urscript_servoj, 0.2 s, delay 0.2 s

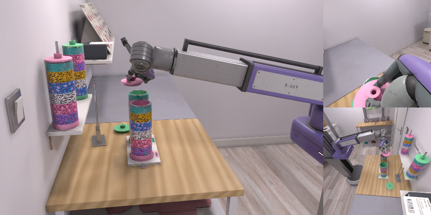R joints 4 102 211 -59 -97 144, 746 -236 332, 50 -58 -65, -77 -64 -2, 2, tips 16 31 122, 15 63 122, 7 32 70, -8 29 64, -17 31 57. Torso joints 593. Base. Camera 798 882 611, -14 -93 -34, -99 14 0
servoj([0.0616, 1.7746, 0.211, -1.0292, -1.6895, 2.5184])
rq_move(250)
set_thumb([0.016, 0.031, 0.122])
set_index([0.015, 0.063, 0.122])
set_middle([0.007, 0.032, 0.070])
set_ring([-0.008, 0.029, 0.064])
set_little([-0.017, 0.031, 0.057])
set_torso([0.593])
set_base([0.000, 0.000, 0.0000])

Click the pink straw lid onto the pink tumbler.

servoj([0.2002, 1.7815, 0.153, -1.0111, -1.5798, 2.4432])
rq_move(255)
set_thumb([0.017, 0.042, 0.118])
set_index([0.017, 0.053, 0.120])
set_ring([-0.008, 0.029, 0.063])
set_little([-0.016, 0.031, 0.058])
